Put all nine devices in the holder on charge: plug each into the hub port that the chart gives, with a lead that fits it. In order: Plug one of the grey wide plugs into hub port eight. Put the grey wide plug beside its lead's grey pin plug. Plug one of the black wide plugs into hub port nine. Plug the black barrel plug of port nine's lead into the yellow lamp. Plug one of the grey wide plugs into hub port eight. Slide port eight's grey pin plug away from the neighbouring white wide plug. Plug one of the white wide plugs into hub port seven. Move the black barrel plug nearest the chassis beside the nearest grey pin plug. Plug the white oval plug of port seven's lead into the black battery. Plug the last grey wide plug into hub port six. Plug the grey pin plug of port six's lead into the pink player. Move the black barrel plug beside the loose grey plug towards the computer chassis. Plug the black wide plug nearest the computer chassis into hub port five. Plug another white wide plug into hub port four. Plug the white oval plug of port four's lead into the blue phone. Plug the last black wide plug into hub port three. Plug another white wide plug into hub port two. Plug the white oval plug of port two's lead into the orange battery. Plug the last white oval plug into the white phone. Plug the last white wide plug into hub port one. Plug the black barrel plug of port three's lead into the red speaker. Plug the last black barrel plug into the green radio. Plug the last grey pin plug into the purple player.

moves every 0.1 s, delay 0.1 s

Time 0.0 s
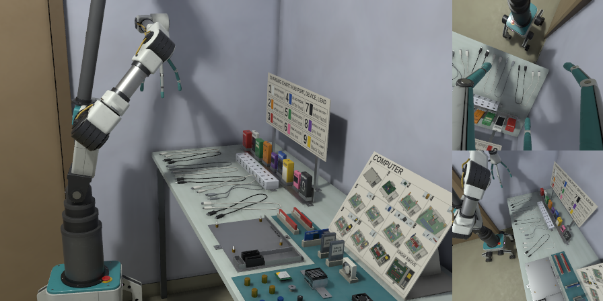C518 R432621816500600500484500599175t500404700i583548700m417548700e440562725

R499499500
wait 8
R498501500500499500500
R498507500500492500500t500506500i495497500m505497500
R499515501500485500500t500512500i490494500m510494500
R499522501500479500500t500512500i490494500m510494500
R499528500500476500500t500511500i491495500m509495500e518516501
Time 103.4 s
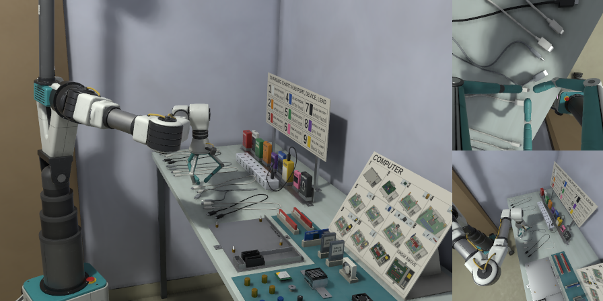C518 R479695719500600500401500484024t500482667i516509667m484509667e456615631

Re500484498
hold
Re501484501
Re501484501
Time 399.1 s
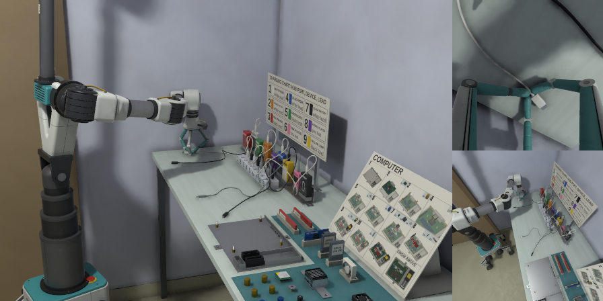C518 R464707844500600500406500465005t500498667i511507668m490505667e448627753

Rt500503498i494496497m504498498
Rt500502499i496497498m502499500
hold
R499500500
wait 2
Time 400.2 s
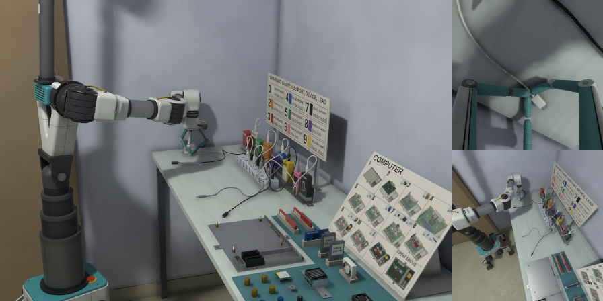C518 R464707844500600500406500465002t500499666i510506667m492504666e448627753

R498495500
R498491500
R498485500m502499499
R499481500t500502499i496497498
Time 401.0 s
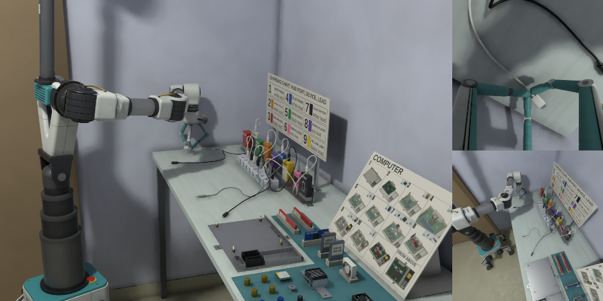C518 R464699844500600500406500465002t500499667i510506667m492504666e449624752

hold
hold
hold
R505486499500499498500
R511474497501499494500
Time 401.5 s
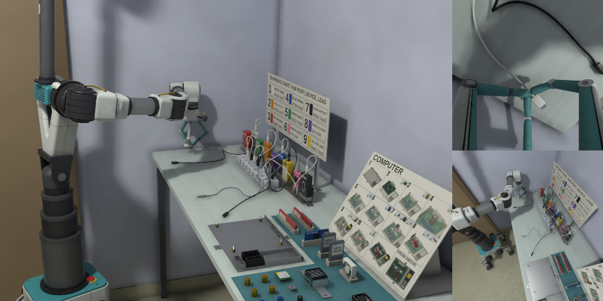C518 R464698844500600500406500465002t500499667i510506667m492504666e450623752

R520465494502498488500
R526463489503497483500
R529467485503496479500e521482477
R531471484503496477500
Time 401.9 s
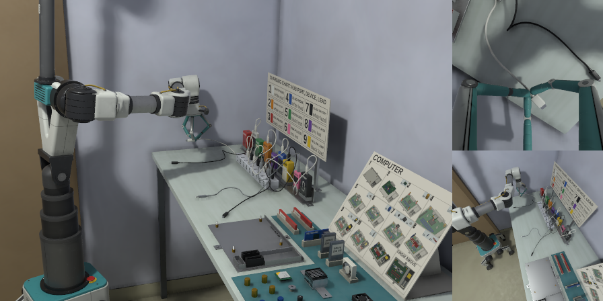C518 R470689842511599502408511463002t500499667i510506667m492504666e453618749

R530477483503496477500
R530480483503496477500
R529484483503497477500
R529485483503497476500
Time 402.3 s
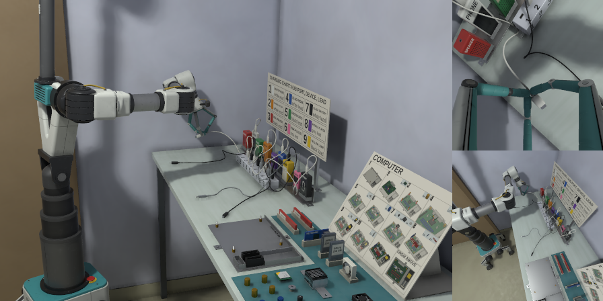C518 R482680837535593506415535460002t500499667i510506667m492504666e460614740

R528488483503497476500
R529489483502497476500
R529491483502497477500
R530493483502497477500
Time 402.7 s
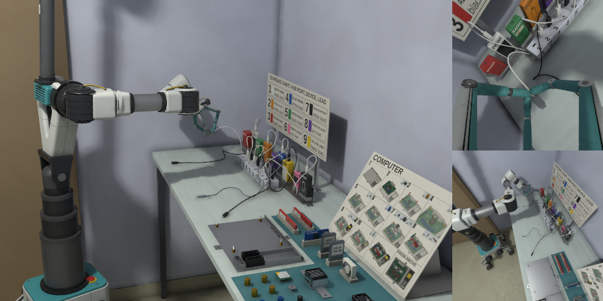C518 R494675832558580511429557459002t500499667i510506667m492504666e464613733

R531495483502497476500
R532496483501497476500
R533498483501498476500
R534501483501498476500
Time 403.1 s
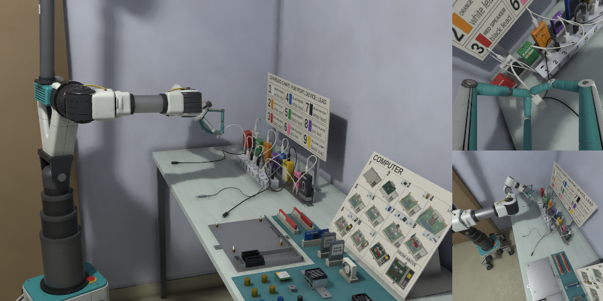C518 R506672826577562514448574458002t500499667i510506667m492504666e467614727

R537505483501498476500e504510488
R540509484501498476500e502513490
R541514488502498478500e500517495
R540519491502499482500
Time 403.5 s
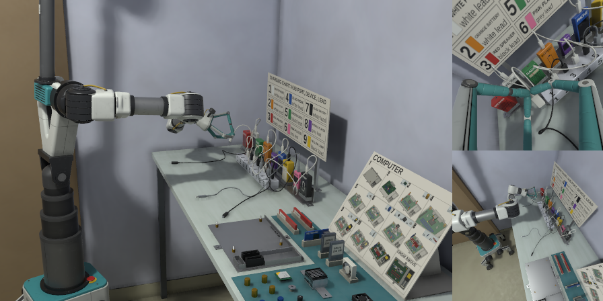C518 R519672821590540516470586458002t500499667i510506667m492504666e468617723

R533520496501499488500
R524518499
R513511501
hold
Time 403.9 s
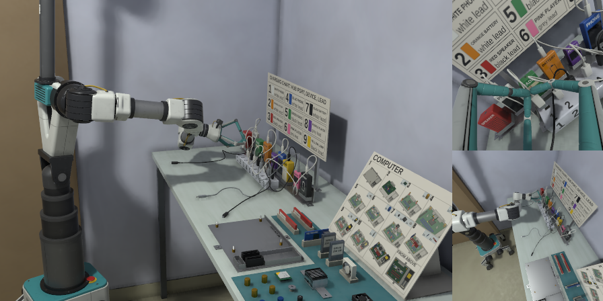C518 R531678819595525518484590459002t500499667i510506667m492504666e468622723

hold
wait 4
R498498500
R496498499501501499500
R495499498
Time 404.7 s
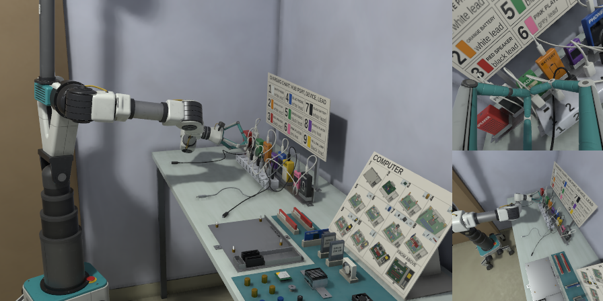C518 R533679819595524518485590459002t500499667i510506667m492504666e467624723

R494500498
R496501499
R499502500
R501503501
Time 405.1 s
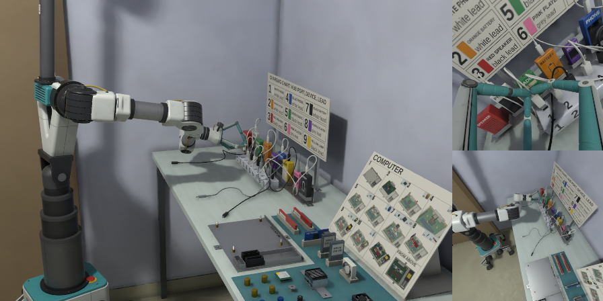C518 R532680818596523518485590460002t500499667i510506667m492504666e467624723

R501504502
R501504502500500499500
R502504502
R502503502
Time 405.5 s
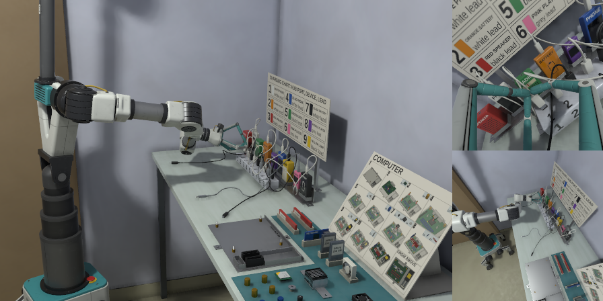C518 R532681819596523517485590460002t500499667i510506667m492504666e467625724

R502503502
R501502501
R500502501
R499502500t500503499
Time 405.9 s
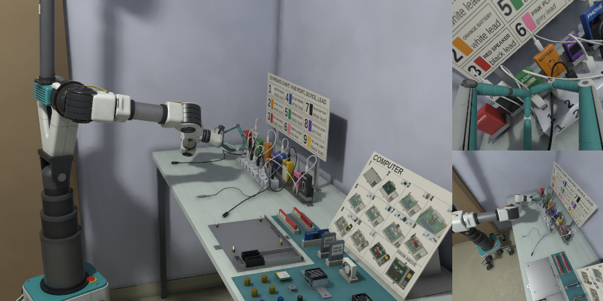C518 R533683819596523517486590460002t500499667i510506667m492504666e466626725

R499503500
R498503500i495497497
Rt500504498i494497497m503499499
hold
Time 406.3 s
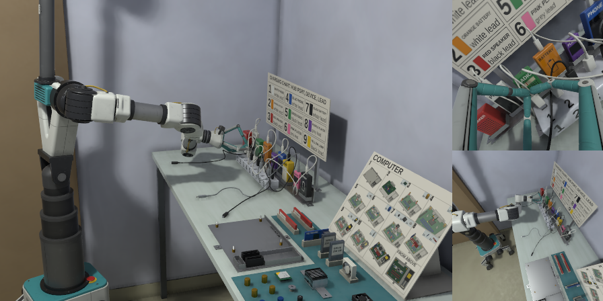C518 R533683819596523517486590460002t500498667i510505667m492504666e466627725

hold
R498502500500501502500t500505497i493497497m504499498
R497502499500502505500
R496502499499503509500
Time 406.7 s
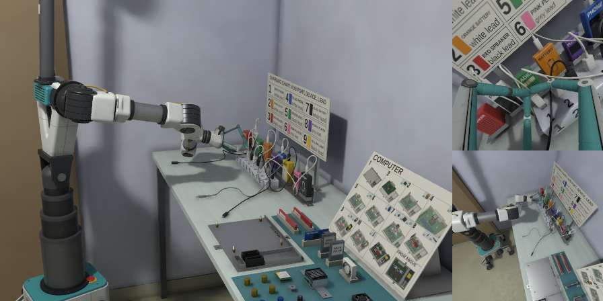C518 R533683819596523517485590460002t500498667i510505668m492503666e466627725

R495503498499503511500
R495503498499503511500
R495504498499503511500
R495504499499504511500
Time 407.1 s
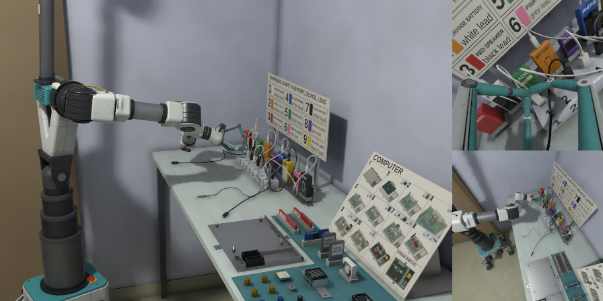C518 R532684819593533514475588460002t500498667i510504668m493503666e466625725

R495505499499504512500
R495506499499503510500
R496508499
R497510498
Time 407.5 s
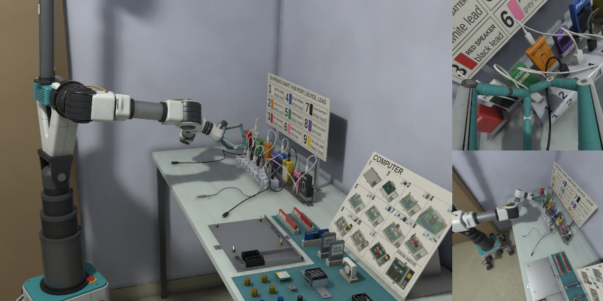C518 R531685818589544510463584461002t500498667i512502669m493503666e467623725

R498511498
R498512498
R498513498
R498514498
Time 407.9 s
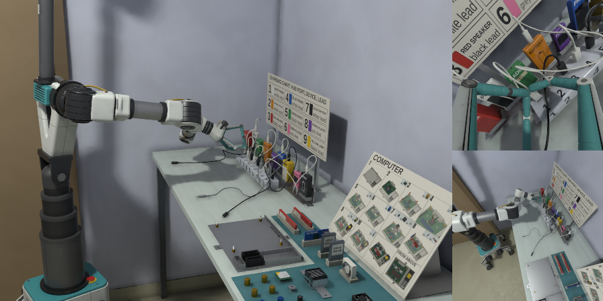C518 R531687818588546509461583461003t500498667i513501668m492502665e466624725

R498516498
R498515498
hold
hold
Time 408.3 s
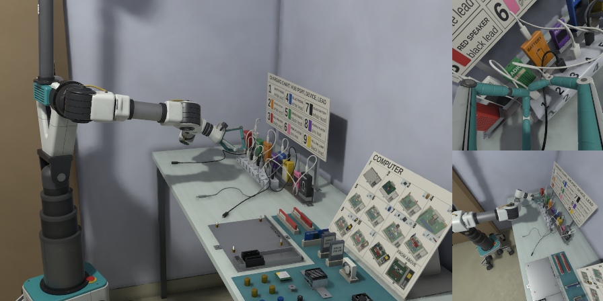C518 R531689818588546510461583461004t500497667i514500668m491502666e466625725

hold
R499505499i491500496e499499502
R498501500t500501499i494501497m502502500
R498500500t500492500i499504498m497505501
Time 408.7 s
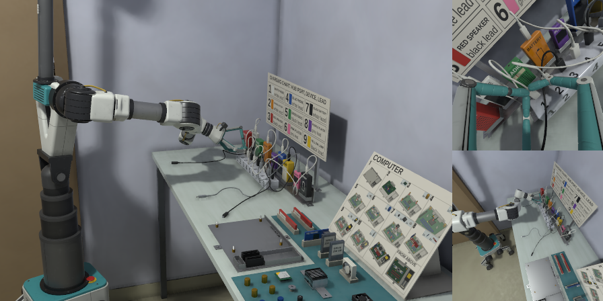C518 R530689818588546509460583461004t500497667i514500668m491502666e466625725

R498500500500500499500t500486501i503506499m494507502
R498499500t500485502i503507500m493506502
Rt500491501i503508501m495503501
R497498500t500497500i502508502m498501500
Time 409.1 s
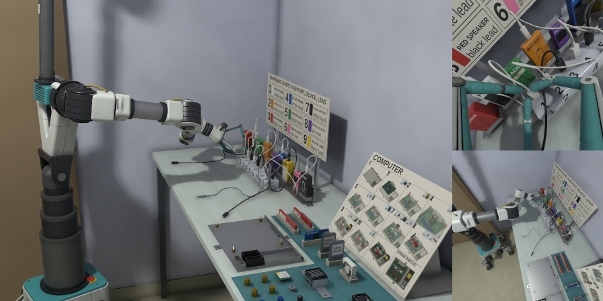C518 R530689818588546509461583461021t500483668i516503666m485509668e466624725

R496498499i501508502
R494498499t500501500i500509502
R493498499i499508501
R491497499i498508501
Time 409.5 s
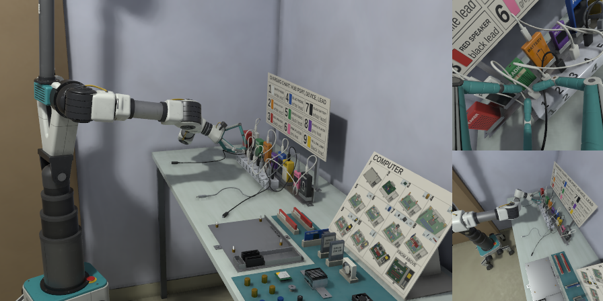C518 R530688818588546509461583461025t500482668i518508667m484509667e466624725

R489496499
R487493498i499498500
R485491498i500495500
R484491498
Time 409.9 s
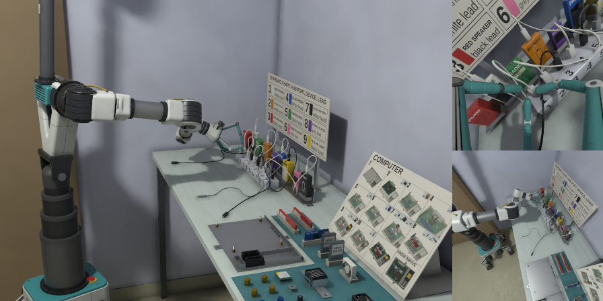C518 R526687818588546510461583460025t500482668i516513668m484509667e466623725

R483489498i500497500
R484483499
R484476498500500501500
R479469497499500504500
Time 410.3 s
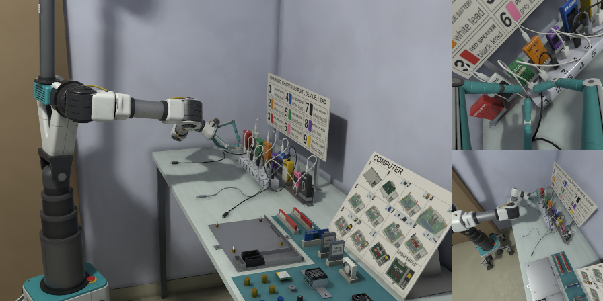C518 R522683817588546510461583461024t500482668i516509668m484509667e467622724

R471467494498501509500
R464471492498500515500
R461478491497500520500e506479489
R460488490497500522500
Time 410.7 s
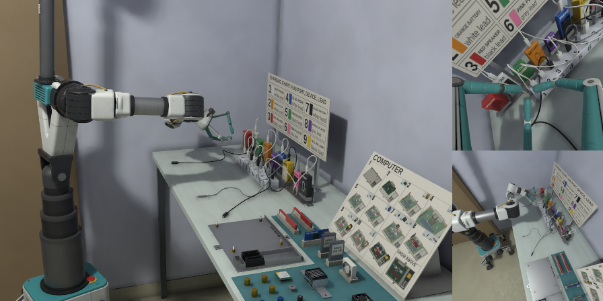C518 R512674815583555509452578460024t500482668i516509668m484509667e469616722

R461494490497500523500
R463500491497500524500
R465502491497500524500
R466505491496500524500
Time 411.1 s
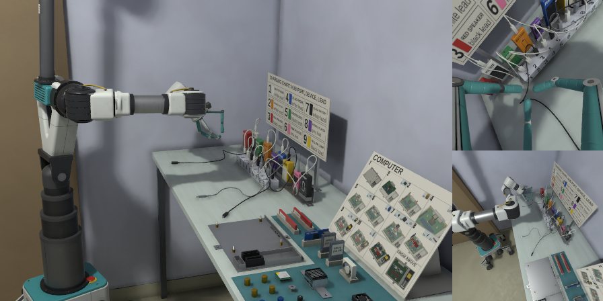C518 R499674812566575507434562457024t500482668i516509668m484509667e470612718

R466507492496500524500
R466509492496500524500
R467510492497500524500
R467512492497500524500
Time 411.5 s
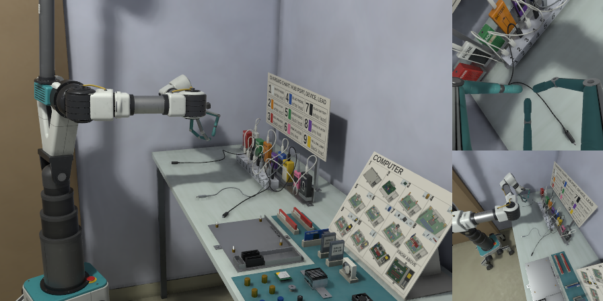C518 R487678809544590504420541455024t500482668i516509668m484509667e471612716

R467514492497500524500
R465517492497500524500
R464520491497500523500
R463525492498500520500e500515495
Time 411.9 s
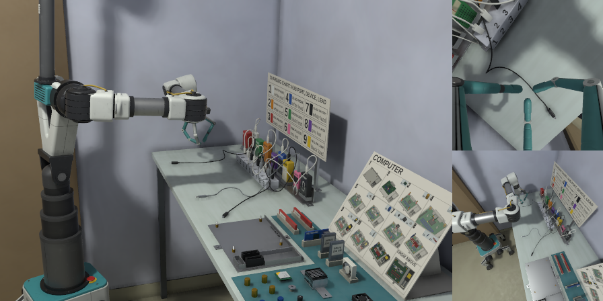C518 R474683806518598501413517454024t500482668i516509668m484509667e471614714

R465528493498499516500
R471527495499499510500
R479523497
R487515499500500502500
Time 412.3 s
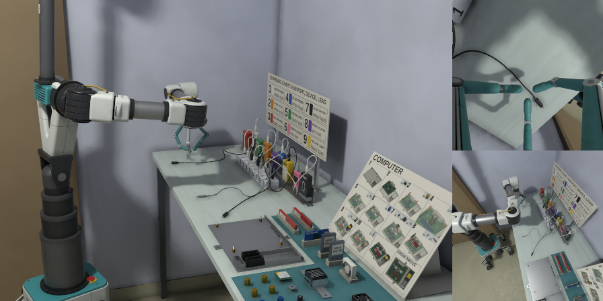C518 R463692804502600500412501453024t500482668i516509668m484509667e471619713

hold
hold
hold
hold
hold
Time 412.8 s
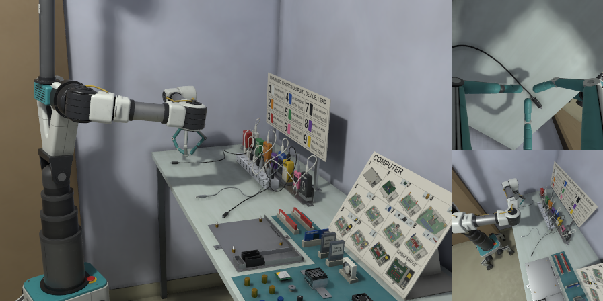C518 R461695804500600500411500454024t500482668i516509668m484509667e471622713

hold
R493501502
R486504504
R478509506
R475512508
R477517507
